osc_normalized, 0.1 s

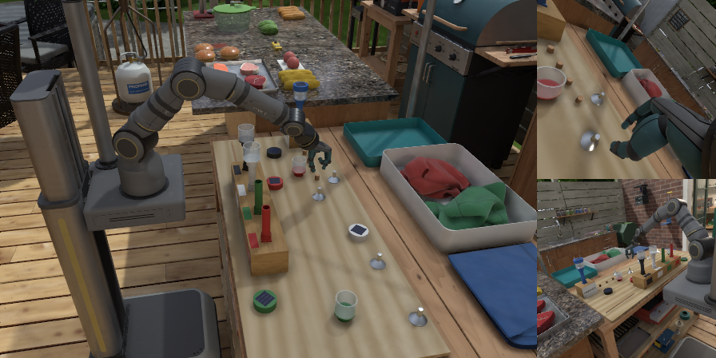R 605 -32 137, 0 1 -100, 97 26 0, 15, tips 13 20 104, 13 57 105, 5 37 62. Base. Camera 220 -1162 872, 16 82 -55, 98 -19 0

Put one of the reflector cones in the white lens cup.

[0.008, 0.007, -0.076, 0.000, 0.000, 0.000, 0.62, 0.000, 0.000, 0.000, 0.000, 0.000, 0.000, 0.000, 0.000, 0.000, 0.000, 0.000, 0.000]
